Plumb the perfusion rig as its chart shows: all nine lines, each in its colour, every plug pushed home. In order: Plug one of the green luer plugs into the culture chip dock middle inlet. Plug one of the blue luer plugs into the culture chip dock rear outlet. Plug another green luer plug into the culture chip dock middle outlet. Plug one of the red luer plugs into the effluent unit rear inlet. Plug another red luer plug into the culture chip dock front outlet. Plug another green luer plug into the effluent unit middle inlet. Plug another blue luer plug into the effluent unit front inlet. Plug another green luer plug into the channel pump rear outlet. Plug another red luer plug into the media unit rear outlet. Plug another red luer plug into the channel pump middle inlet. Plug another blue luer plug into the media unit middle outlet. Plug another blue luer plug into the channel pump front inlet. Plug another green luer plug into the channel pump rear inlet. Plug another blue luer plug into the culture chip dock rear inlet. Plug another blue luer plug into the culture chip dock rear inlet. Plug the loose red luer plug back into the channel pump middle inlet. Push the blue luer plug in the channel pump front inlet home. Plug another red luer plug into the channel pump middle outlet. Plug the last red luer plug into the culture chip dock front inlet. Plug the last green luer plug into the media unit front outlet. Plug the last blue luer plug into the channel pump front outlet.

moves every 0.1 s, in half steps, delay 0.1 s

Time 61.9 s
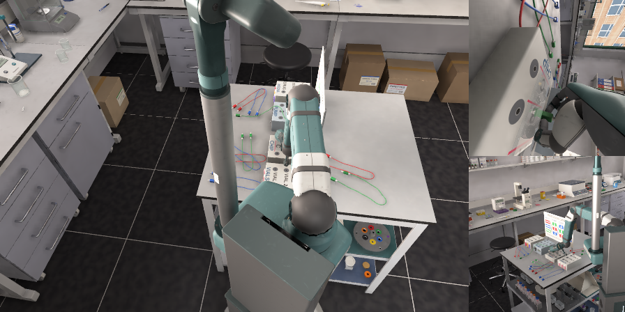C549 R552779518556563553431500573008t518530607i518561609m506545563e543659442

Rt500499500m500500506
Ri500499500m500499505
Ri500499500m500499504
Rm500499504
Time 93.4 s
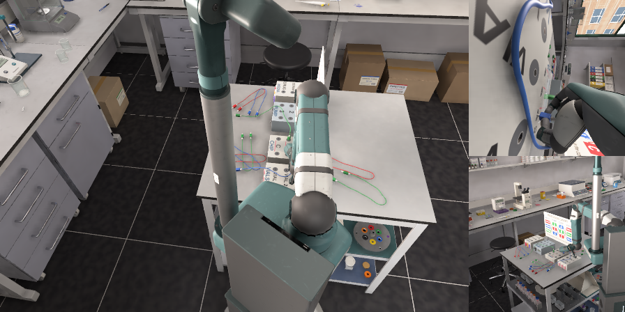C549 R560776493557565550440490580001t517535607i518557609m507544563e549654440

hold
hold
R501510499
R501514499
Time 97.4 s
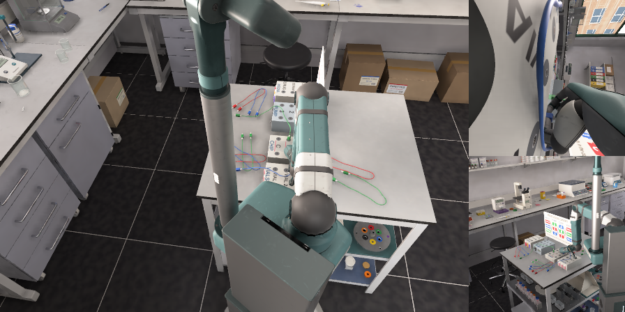C549 R560779493557565550441490580001t515536605i518558609m507545563e549656441

R500506497t502494502i498506499m500498509
Rt501493503i496507500m499499508
Rt500493502i497506500m499500506
Rt501495501i499503500
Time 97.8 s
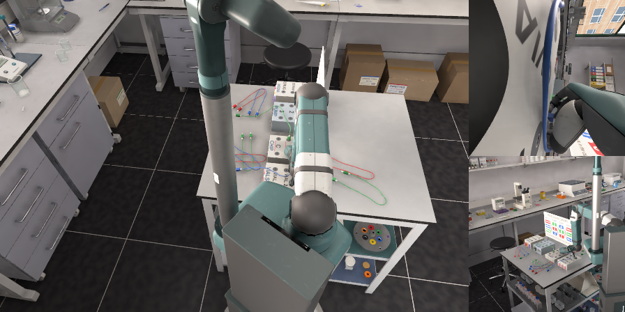C549 R560779492557565550441490580006t517532606i518563608m507543571e549657441

Ri500500499m500501504
Ri500499500
hold
hold
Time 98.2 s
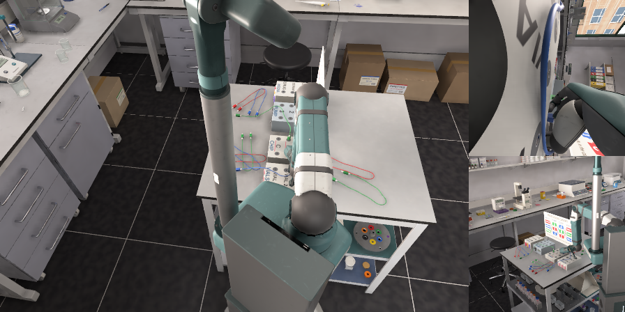C549 R560779492557565550440490580010t517529606i517565607m506543574e549657441

R499498499t501490500i499507500m500501502
R493492496500498500500t499482503i498516504
R486482489t498482503
R480472483500496500500t498490503m500500499
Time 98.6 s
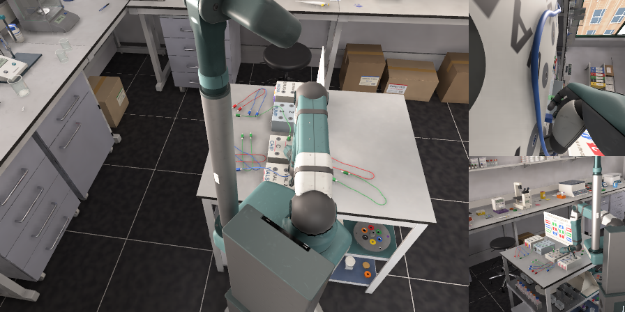C549 R559778492557565551440490579029t517516609i516576611m506544576e549656441

R475466477500496500500t499498502
R473462476499496501500t500502501m500499498
R471454470497498506500
R469446460496500513500
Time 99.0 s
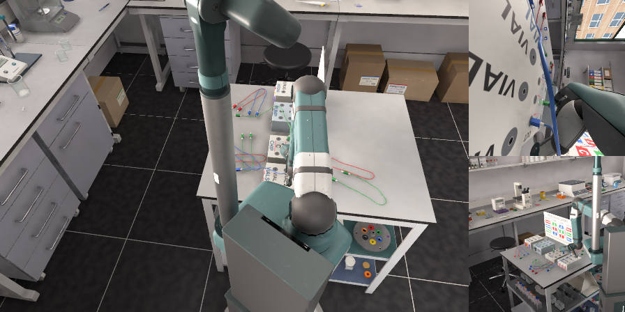C549 R554771487554566552438490578035t515512611i515581612m506543575e546649439

R481446443493508518500
R498450429490516524500t501505496i501495496
R515458421490522527500t501512496i501489496
R528466420490526527500i501489497
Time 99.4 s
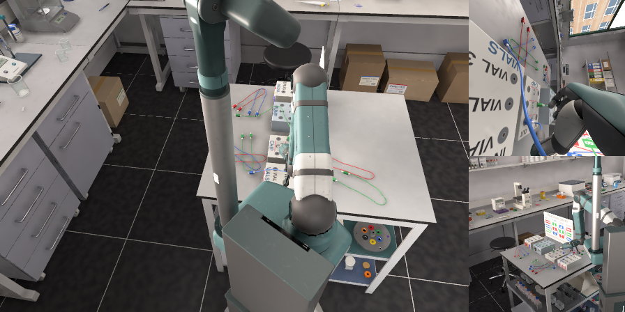C549 R550760474548576544445486582030t516515609i516577609m506543574e544635433

R536472428488530525500t501509498i501494499
R540476444488532525500t501504499
R549482458491532523500t500499499i501496498m500500499
R557492470493534521500t500497500i500497500m500501500
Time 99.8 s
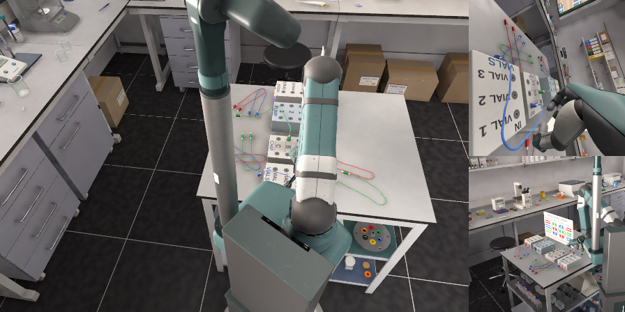C549 R557755460540587529467484593015t517526606i517569608m506543574e549625426

R564504474494534520500t500501500
R567512471494536517500t501503500m500500501
R568516467494536517500t500505499i501494498m500500499
R568516470496536518500t500502500i500499500m500500501
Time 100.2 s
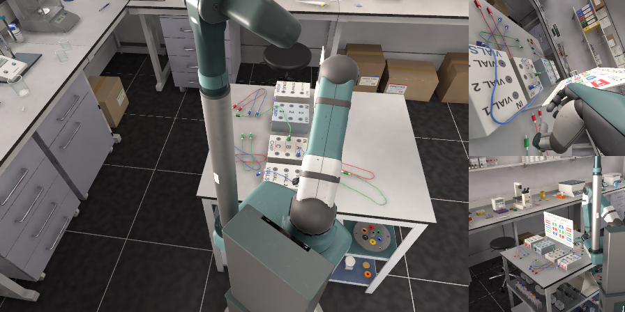C549 R569756453533593516493486599014t517526606i517566608m506544574e558622422

R568520484497536517500t500503499i501497499m500500499
R569524499498536518500t500500501i500503501m500500501
R570532523497534520500
R567542543497532523500i499502501
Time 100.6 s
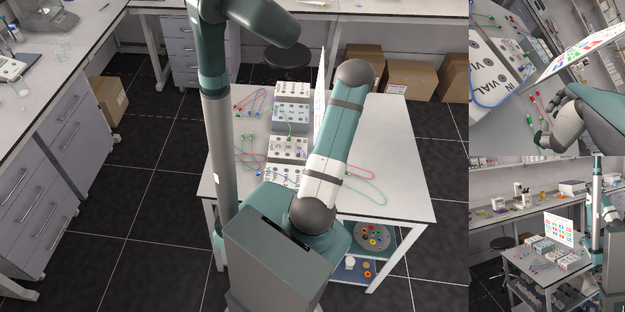C549 R583761451522597507521489597010t517529606i518565607m506543574e568624420

R562552554497530523500t500499500
R553558552498530524500
R538564536498526521500
R521564519498520516500
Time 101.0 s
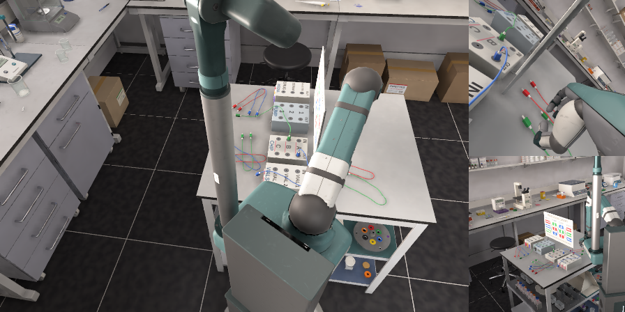C549 R594773462506600501543496590012t517528606i517566608m506543575e575632422

R508548506500510508500
R503530500500504503500
R501512499501502501500
R500504500
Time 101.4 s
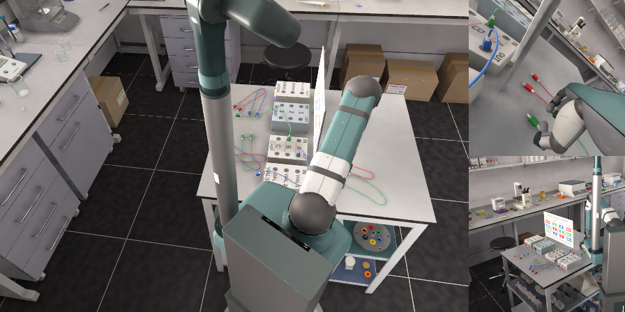C549 R595782463500600500549500587012t517528606i517566608m506543575e578641426

R500500500
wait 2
R500504500503504503500
R499508499504512507500
R499514499508518511500
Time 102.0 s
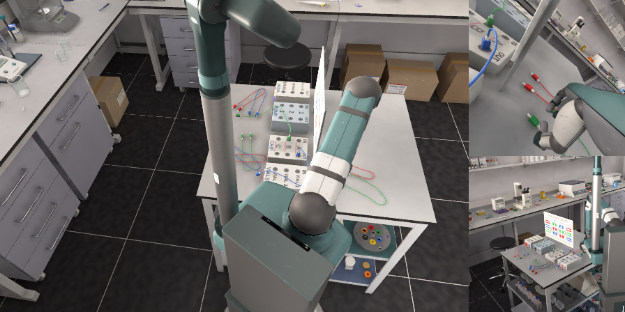C549 R595782463499600501551499586012t517528606i517566608m506543575e579642427

R499518499510522513500
R499520499511524514500
R497520497510522513500
R499522499507514510500
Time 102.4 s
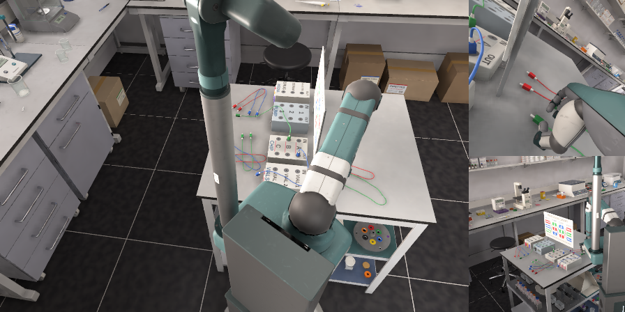C549 R594786463491599508563499578012t517528606i517566608m506543575e580646428

R499522499504508504500
R499518499501502501500
R500512500
hold
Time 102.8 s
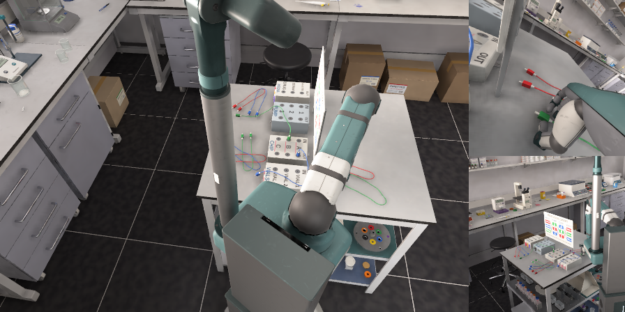C549 R594790463487598512568500573012t517528606i517566608m506543575e581651429

R500502500
Rt501505500i501495500
R500500500
Rt500504500i501495500
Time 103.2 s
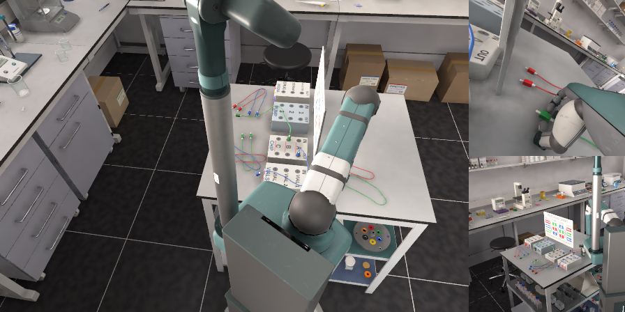C549 R594791463487598512568500573011t517529606i517565608m506543575e581652429

Ri500495500
Ri500495500
Rt500502500i501495500
Rt500503500i500499500
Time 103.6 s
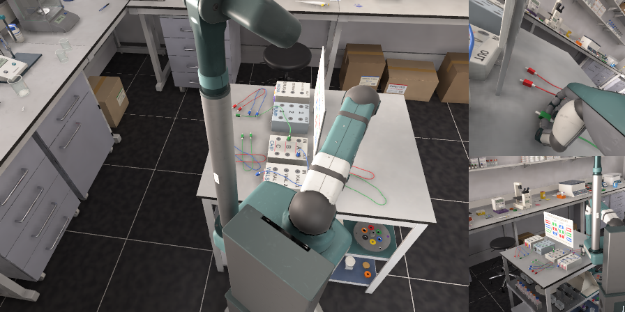C549 R594791463487598512568500573003t518533607i518559608m506543575e581652429

Rt500500499i500499499m500500499
Rm500500497
Rt500500499i500497499
Rm500500497
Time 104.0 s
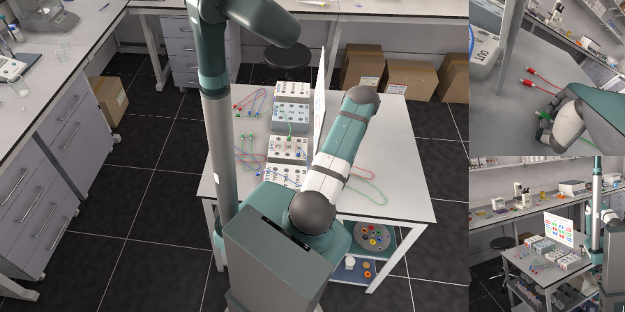C549 R594791463487598512568500573003t517533606i518557608m506544573e581652429

hold
hold
R500500500503506503500
R500500500507514507500
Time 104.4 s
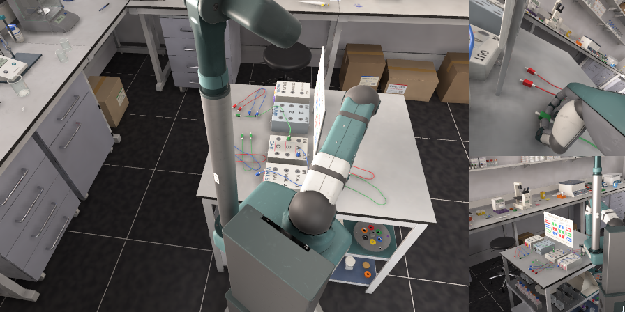C549 R594791463487598513569500572002t518533606i518557608m506544570e581652429

R500502497514522511500
R500502497517528514500
R500502497521530516500
R500504497521530516500
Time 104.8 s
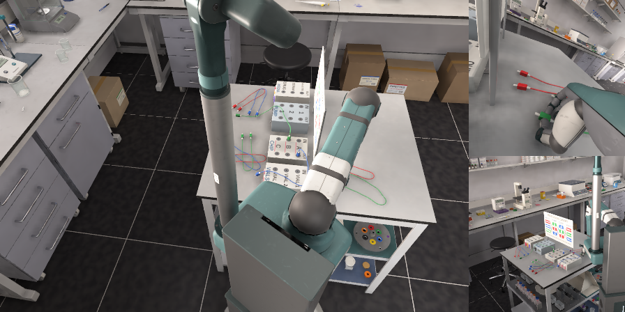C549 R594791463482595525580500561002t518533606i518557608m506544570e582653429

R500504497524528516500
R500504497525526514500
R500504497528526512500
R500504497530524513500
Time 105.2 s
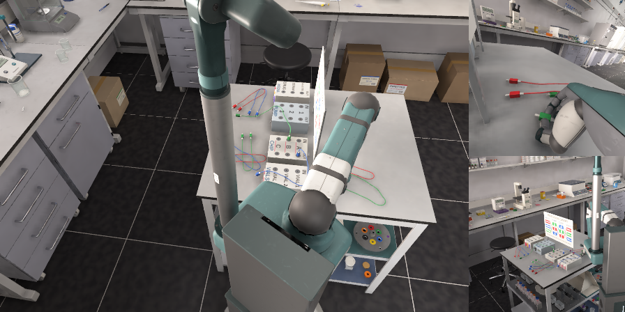C549 R593791464479587545590500543002t518533606i518557608m506544570e583658430

R499504499531522512500
R499504499531520512500
R499504499527516507500
R500504500520510506500
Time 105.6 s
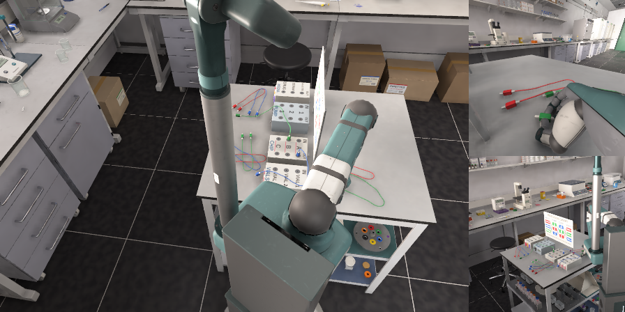C549 R593791464480573565596500529002t518533606i518557608m506544570e584666431

R500502500511506503500
hold
hold
hold
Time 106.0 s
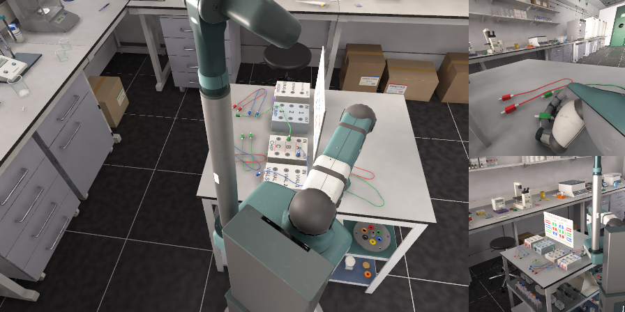C549 R593791464481568571597500525002t518533606i518557608m506544570e584670431

hold
R500502500
Rt500503499i500497498
Rt501508497i502492496m500500499
R500500500t502514493i503487492m500500498
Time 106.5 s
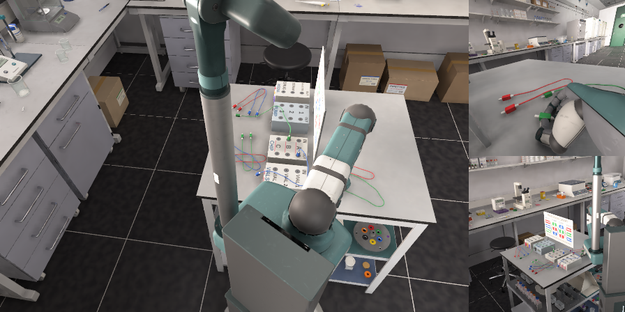C549 R593791464481568571597500525002t518533606i518557608m506544570e584671431

R500492500499498499500t502517490i504484489m500500497
R500480500497498497500i504483489m500500497
R497458497494494491500t502518490i504483489m500500497
R493444493492488483500m500500497
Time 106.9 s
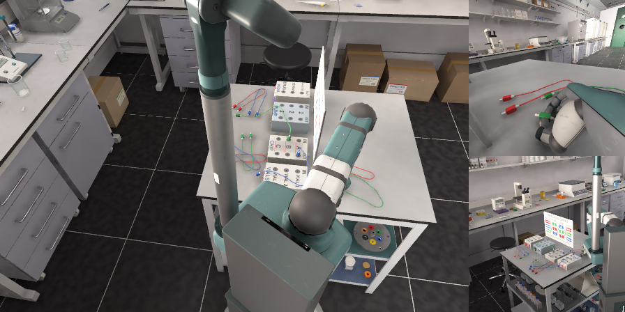C549 R593789464482569570597499526001t518534606i518556608m506544567e584668431

R486438483489482477500m500500497
R478438471486480474500
R472440466485478473500m500501498
R471442464483476472500
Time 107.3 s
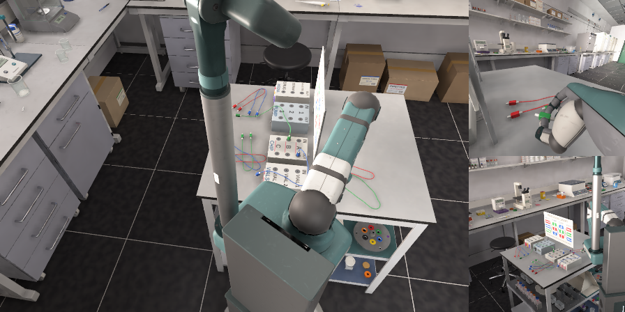C549 R591777460485577563592488537001t519534607i518556608m507544564e583656429

R469444463485476470500
R468444464486476472500
R466450474486476474500
R465458484486474474500
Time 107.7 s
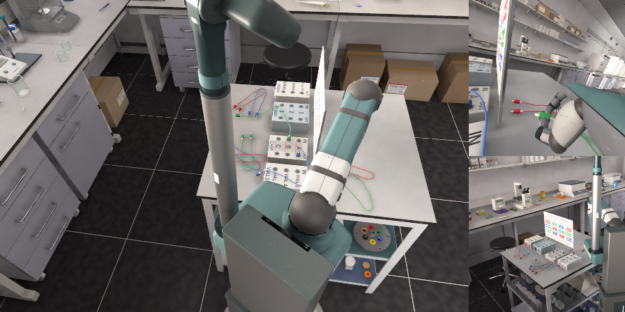C549 R585765452493585551580474554002t519534607i518556608m507545562e580644427

R462468504488472476500
R457478519490470479500
R453484529490470479500
R452486531492468477500
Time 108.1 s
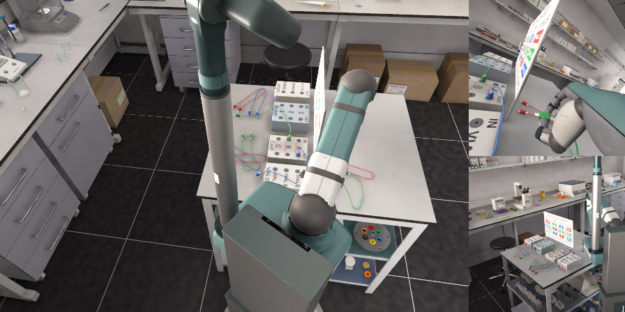C549 R578758451499590543563467571002t519534607i518556608m507545562e573635426

R450486532493468479500
R447486529493468479500
R446488525493468479500
R447488521495468477500
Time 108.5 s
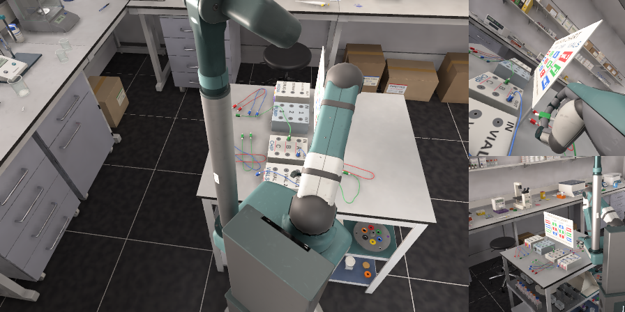C549 R568755457505592538539463584002t519534607i518556608m507545562e563631427

R450492518495470477500
R456498515496470476500
R464506518496472473500
R470510524496472473500
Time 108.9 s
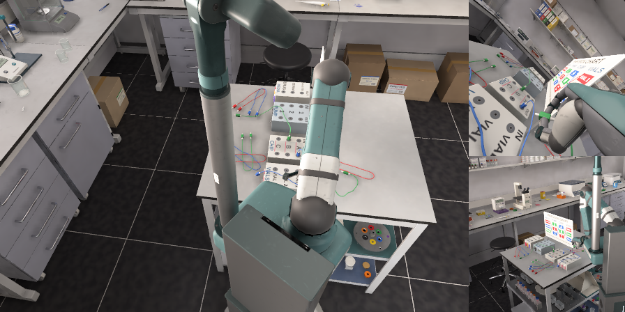C549 R559754461513592536513462592002t519534607i518556608m507545562e555628427

R474512536496474473500
R478512549498474472500
R480512556496474470500
R481510561496474470500
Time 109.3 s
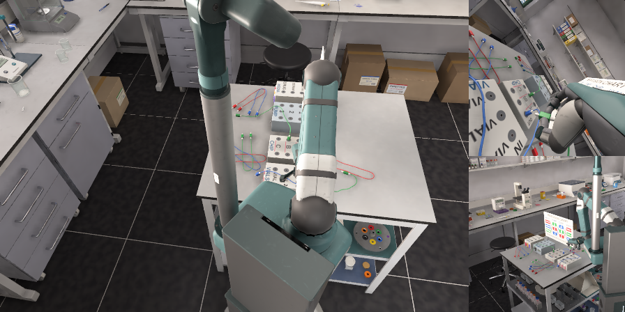C549 R554756468524589538487464593002t519534607i518556608m507545562e550630430

R481510563499474470500
R481512563499476470500
R481512563499476470500
R482514562499476470500
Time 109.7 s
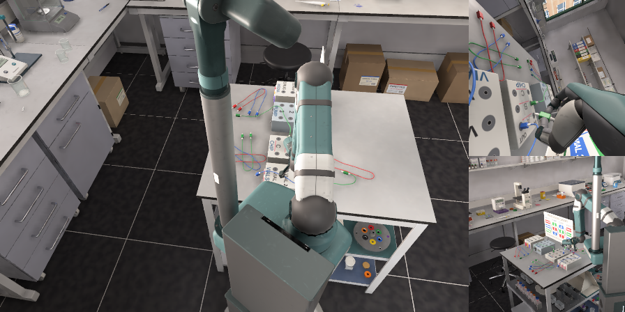C549 R551759481536583542463471588002t519534607i518556608m507545562e546633432

R484522555500476469500
R485530545500478469500
R490544527500480472500
R493552513500484477500
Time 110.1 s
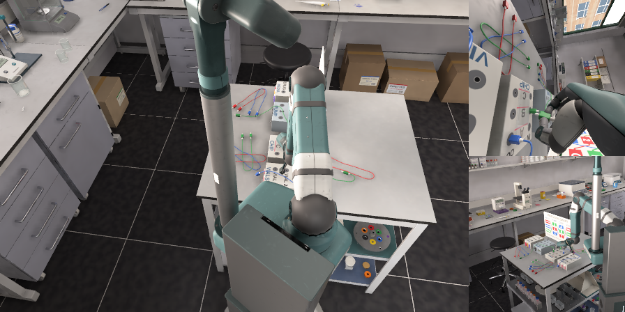C549 R548763493546574549443482580002t519534607i518556608m507545562e543639435

R496544504500490486500
R497528500500494492500
hold
R500504497
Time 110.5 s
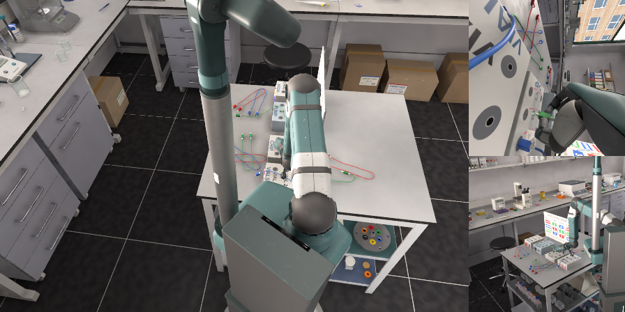C549 R547771495551568553435490575002t519534607i518556608m507545562e542648439

hold
hold
R501506504499500499500
R504512507494498497500
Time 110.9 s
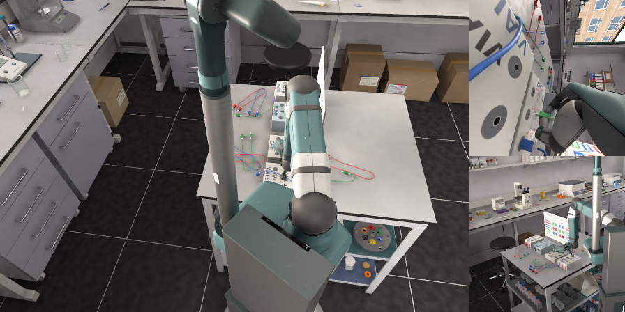C549 R547772495551568553435490575002t519534607i518556608m507545562e542648439

R504516507493498496500
R504516507494498494500
R503514503496498496500
R501510501
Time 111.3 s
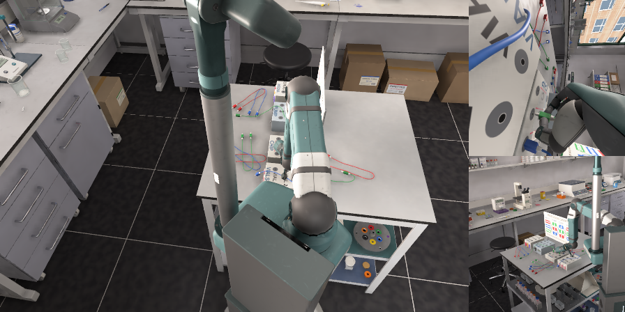C549 R548775496552568551434495575002t519534607i518556608m507545562e542650440

R500506500
hold
R500506497
R499508496
